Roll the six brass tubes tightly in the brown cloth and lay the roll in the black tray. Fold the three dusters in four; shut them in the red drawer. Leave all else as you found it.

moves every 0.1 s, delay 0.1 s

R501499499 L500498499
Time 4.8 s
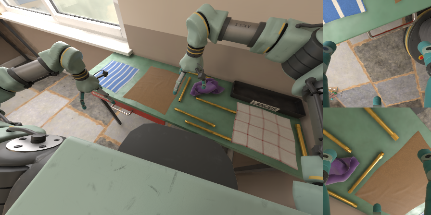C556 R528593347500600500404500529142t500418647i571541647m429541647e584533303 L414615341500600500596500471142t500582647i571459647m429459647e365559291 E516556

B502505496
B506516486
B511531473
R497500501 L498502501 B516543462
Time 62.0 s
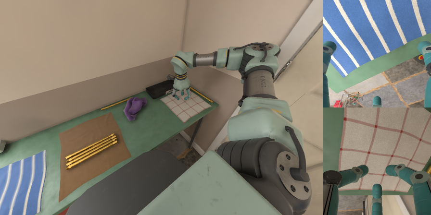C545 R534610385518598511592480533035t500474646i522513647m478513646e583538344 L363618231500600500582500558142t500582647i571459647m429459647e372563161 E465545

R544500530500486496500
R544501530500486496500
R544502529500487496500
R543504529500489497500e509510496
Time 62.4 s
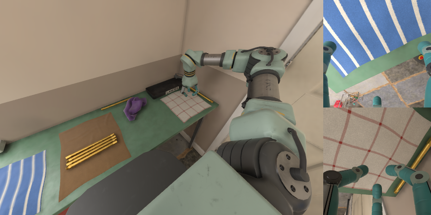C545 R548610394520597513585476547035t500474646i522513647m478513646e589540341 L363618231500600500582500558142t500582647i571459647m429459647e372563161 E465545

R543507529500491498500e507513498
R542510528500494498500
R541512528500495499500
R535512523
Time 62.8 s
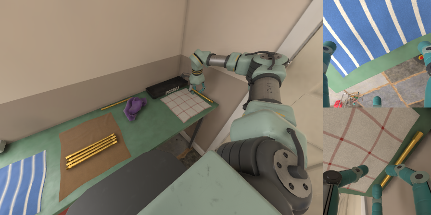C545 R561613404521597514580475555035t500474646i522513647m478513646e591544340 L363618231500600500582500558142t500582647i571459647m429459647e372563161 E465545

R528510518
R517506511
R509502505
hold
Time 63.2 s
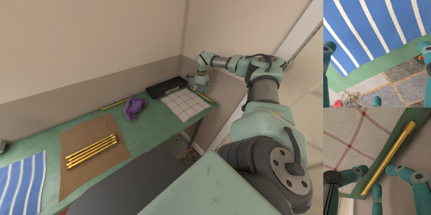C545 R569617409521597515578475557035t500474646i522513647m478513646e591546340 L363619231500600500582500558142t500582647i571459647m429459647e372563161 E465545

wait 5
R499499499
hold
hold
hold
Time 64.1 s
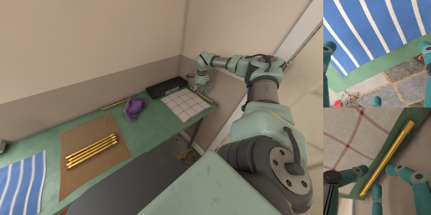C545 R570617410521597515578474557035t500474646i522513647m478513646e591546340 L363619231500600500582500558142t500582647i571459647m429459647e372563161 E465545

R500498498
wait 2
R503500501
R505502503501500499500
R509506507
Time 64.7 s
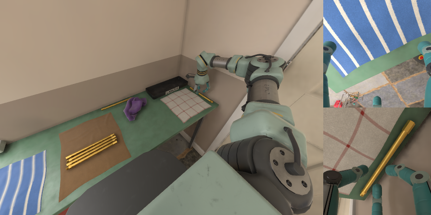C545 R570617410521597515578474557035t500474646i522513647m478513646e591546340 L363619231500600500582500558142t500582647i571459647m429459647e372563161 E465545

R511508509
R513510510
R513511510501500499500
R510514507
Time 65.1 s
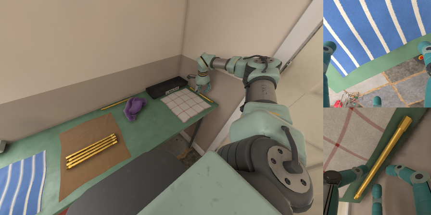C545 R573620413522596516578473556035t500474646i522513647m478513646e590547341 L363619231500600500582500558142t500582647i571459647m429459647e372563161 E465545

R507515504
R503515502
R502512500
hold
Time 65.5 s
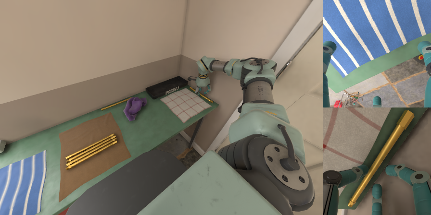C545 R575625415522596516578472556035t500474646i522513647m478513646e589550342 L363619231500600500582500558142t500582647i571459647m429459647e372563161 E465545

R501503499
hold
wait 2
Rt500504500i496498500m504498500
hold
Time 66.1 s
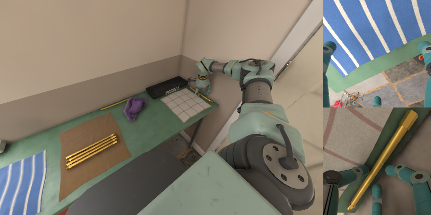C545 R575626415522596516578472556034t500475646i522513647m478513646e589551342 L363619231500600500582500558142t500582647i571459647m429459647e372563161 E465545

Ri496497500m504498500
Rt500504500i496497500m504497500
Ri496497500m504497500
Rt500504500i495498500m504497500
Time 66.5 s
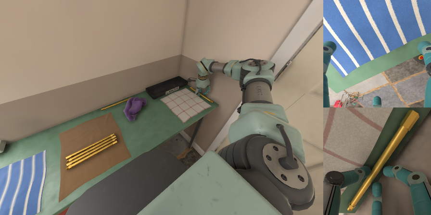C545 R575627415522596516578472556025t500479646i518510647m482511646e589551342 L363619231500600500582500558142t500582647i571459647m429459647e372563161 E465545

Rt500504500i495498500m504498500
R500498499t500499500i495497500m504498500
Ri495497500m502499500
Ri495496500m499500500
